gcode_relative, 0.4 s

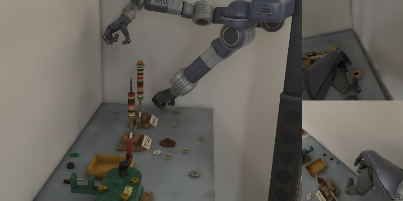R 605 225 396, -37 34 -87, 69 73 0, 24, tips 16 20 107, 17 74 107, 7 44 74, -10 40 66, -21 39 59. L 560 -109 27, 24 -44 -87, -88 -47 0, 24, tips 17 -20 106, 17 -74 108, 7 -44 74, -10 -40 66, -22 -39 60. Base. Camera -416 1642 782, 48 -81 -34, -85 -52 1

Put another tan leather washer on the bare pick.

T1 G91 G1 X-0.1 Y0.3 Z0.0 A0.0 B0.0 C0.0 S23.9
T2 G91 G1 X3.4 Y-6.2 Z-16.2 A0.1 B0.1 C-7.8 S24.5
